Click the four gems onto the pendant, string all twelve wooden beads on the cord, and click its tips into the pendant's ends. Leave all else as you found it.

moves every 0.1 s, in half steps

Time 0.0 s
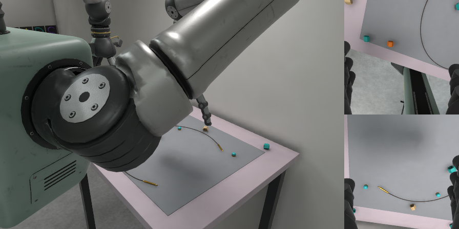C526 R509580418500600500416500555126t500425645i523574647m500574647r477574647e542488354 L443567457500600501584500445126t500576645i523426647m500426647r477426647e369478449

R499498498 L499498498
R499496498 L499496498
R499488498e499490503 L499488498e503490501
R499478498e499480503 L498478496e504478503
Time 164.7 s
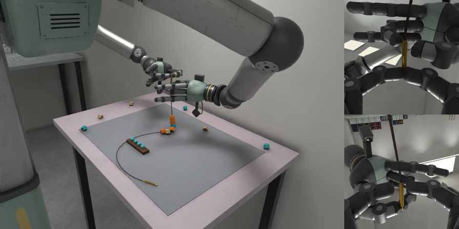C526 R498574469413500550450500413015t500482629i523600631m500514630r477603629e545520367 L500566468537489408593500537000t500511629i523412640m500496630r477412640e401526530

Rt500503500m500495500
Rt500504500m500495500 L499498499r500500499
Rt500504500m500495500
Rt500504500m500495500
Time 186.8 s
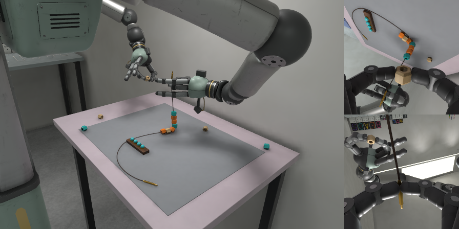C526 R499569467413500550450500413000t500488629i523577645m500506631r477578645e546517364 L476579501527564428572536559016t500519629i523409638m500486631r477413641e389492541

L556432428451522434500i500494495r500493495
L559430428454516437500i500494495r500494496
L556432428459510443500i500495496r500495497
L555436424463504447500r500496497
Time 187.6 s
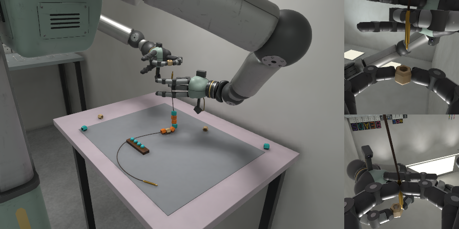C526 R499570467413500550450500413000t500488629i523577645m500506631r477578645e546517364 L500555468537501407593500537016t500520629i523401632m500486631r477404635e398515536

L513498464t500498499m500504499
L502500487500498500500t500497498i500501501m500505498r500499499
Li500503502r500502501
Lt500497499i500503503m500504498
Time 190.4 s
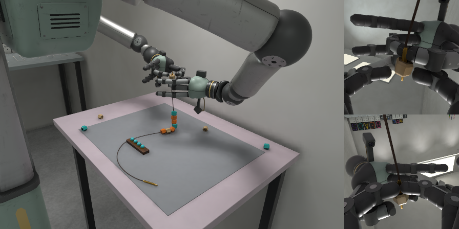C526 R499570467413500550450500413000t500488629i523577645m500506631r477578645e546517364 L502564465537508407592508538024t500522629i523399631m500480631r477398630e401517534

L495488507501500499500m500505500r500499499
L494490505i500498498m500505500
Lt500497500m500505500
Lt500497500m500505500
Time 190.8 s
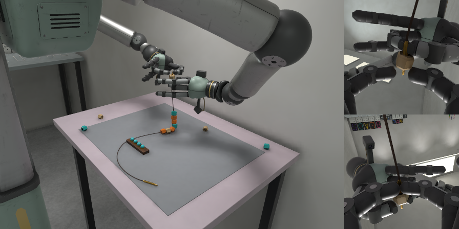C526 R499570467413500550450500413000t500488629i523577645m500506631r477578645e546517364 L501563466537508408592507538013t500517629i523400632m500486631r477400631e400516535

Lt500497500m500505500
Lt500496500m500505500
Lt500496500m500505500
L499498499t500495500m500505500
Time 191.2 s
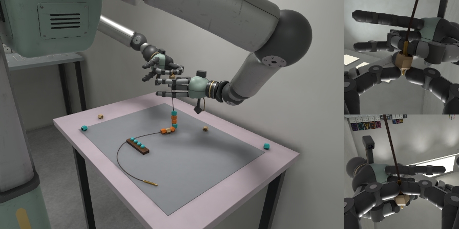C526 R499570467413500550450500413000t500488629i523577645m500506631r477578645e546517364 L501563466537508408592507538004t500513630i523400632m500492631r477399631e400516535

Lt500500499m500501499
Lt500499498i500499499m500503497r500499499
Lt500499498i500502501m500504497r500502502
Rt500504498m500493496 Lt500497498i500504503m500506497r500505504
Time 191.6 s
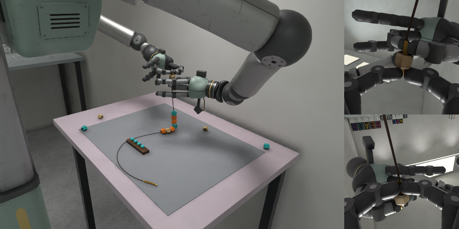C526 R499570467413500550450500413000t500488629i523577645m500506631r477578645e546517364 L501563466537508408592507538000t500512628i523402633m500494630r477400632e400516535

R497496497t500502499m500497498 L497498500t500498499i500505504m500504498r500506505
R497494497t500500499m500501500 L497494500r500505504
R499494499t500499500 Lr500504503
Lm500504498
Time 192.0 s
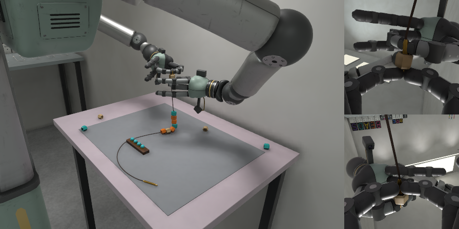C526 R499569467413500550450500413001t500488629i523577645m500506631r477578645e546517364 L501562467537508408592507538000t500511628i523408638m500495630r477406637e400515535

Rt500498500m500502500
Rt500497500i500502499m500503500r500502499
Rt500493500i500507497m500508500r500507497
Rt500489500i500513493m500511500r500515492 Li500498498
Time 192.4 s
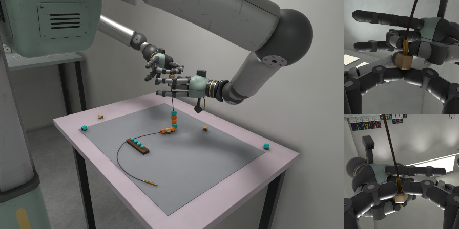C526 R499569467413500550450500413007t500485629i523580644m500510631r477580644e546517364 L501562467537508408592507538000t500511628i523408638m500496630r477408638e400515535

Rt500489500i500514492m500511500r500516490 Lm500502499r500499499
Rt500494500i500513492r500513491
Rt500499500i500510493r500511492
Ri500509494 Lr500502501
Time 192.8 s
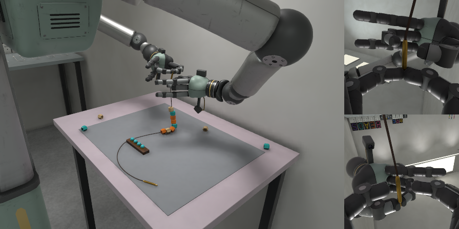C526 R499569467413500550450500413026t500476629i523596635m500520631r477598633e546517364 L501562467537508408592507538000t500511628i523410640m500496630r477407637e400515535

Ri500507495r500504497 Lt500498500
Rt500501500r500501499 Lr500503502
Rr500501499 Lr500503502
R497498500t500502500m500498500 L499498499499500499500t500498499m500503499r500502501
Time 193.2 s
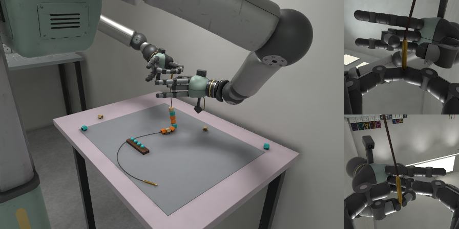C526 R499569467413500550450500413026t500477629i523601630m500521631r477601631e546517364 L501562467537508408592507538000t500511629i523411640m500496630r477411639e400515535

R493500504t500505500m500495500 L496496504484500488500
R488500511m500495500 L490494509470500476500
R490500509t500504500m500495500 L488498508477500480500m500503498
Rt500503500m500495500
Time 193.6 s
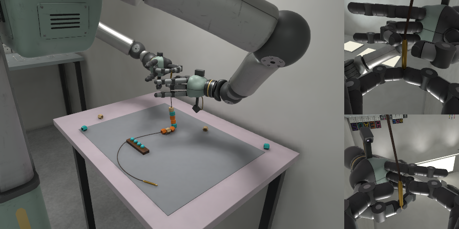C526 R498569469413500550450500413017t500482629i523601631m500516631r477601631e546517365 L500561468537491408593502537000t500511629i523411640m500496630r477412640e399523532

Rt500503500m500495500
Rt500504500m500495500
Rt500504500m500495500
Rt500504500m500495500
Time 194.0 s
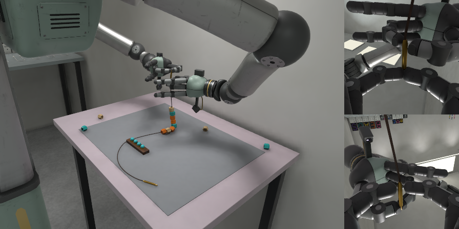C526 R498569469413500550450500413007t500485629i523601631m500510631r477601631e546517365 L500561468537490408593501537000t500511629i523411640m500496630r477412640e399523532

Rt500504500m500495500
Rt500505500m500496500
Rt500500499m500499499
Rt500501498i500501499m500497498r500501499
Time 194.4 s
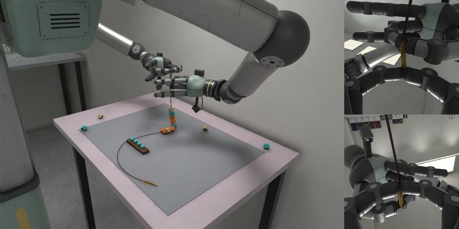C526 R498569469413500550450500413000t500488630i523601631m500506631r477601631e546517365 L500561468537490408593501537000t500511629i523411640m500496630r477412640e399523532

Rt500502497i500498501m500495496r500498502
Ri500496503r500496503 Li500496497m500502499
R499496499t500504498i500496503m500494497r500495504 L499496499t500499500i500499499m500501500
R499494499i500497502m500493497r500495504 L499494499t500501500i500499500m500499500
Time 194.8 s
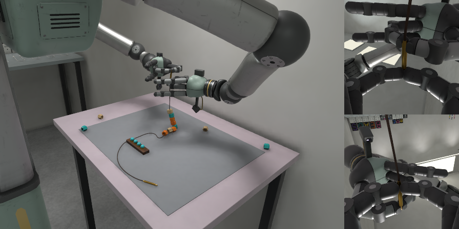C526 R498569469413500550450500413000t500488629i523594637m500505630r477597634e546517365 L500561468537490408593501537000t500511629i523411640m500496630r477412640e399523532

Rt500505497i500498501m500493496r500494505 L499494499
Rt500506497i500499501m500492495r500493505 Lt500502500i500498499m500498500
Lt500502500
Ri500501499 Lt500504500i500495496m500493500r500494496
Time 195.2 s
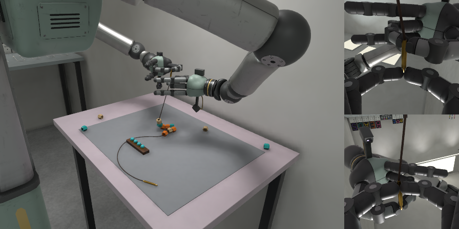C526 R498569469413500550450500413000t500488629i523589640m500505631r477588641e546517365 L500560468537490408593501537000t500512629i523410639m500494630r477412640e399523532

Lt500507500i500494495m500490500r500490493
L496500501t500510500i500495496m500488500r500490493
Ri500497502 L492500510t500512501i500489491m500488500r500492494
Ri500495503 L487502522t500511500m500490500r500495496
